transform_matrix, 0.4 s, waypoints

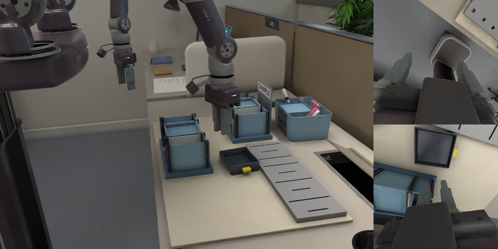R 506 -118 146, -1 0 -100, 41 -91 0, 22. L 241 340 176, -1 -1 -100, 34 -94 1, 94. Base. Camera 289 -984 534, 12 91 -39, 99 -16 -5
right matrix: 0.911 0.412 -0.009 0.506 0.412 -0.911 0.001 -0.118 -0.008 -0.004 -1.000 0.146; gripper: 0.022
left matrix: 0.939 0.344 -0.007 0.241 0.343 -0.939 -0.008 0.340 -0.009 0.005 -1.000 0.176; gripper: 0.094
base: 0.000 0.000 0.000

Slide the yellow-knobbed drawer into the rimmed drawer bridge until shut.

right matrix: 0.990 0.142 -0.003 0.552 0.142 -0.990 0.002 -0.145 -0.003 -0.002 -1.000 0.126
left matrix: 0.940 0.341 -0.004 0.241 0.341 -0.940 -0.009 0.340 -0.007 0.007 -1.000 0.176
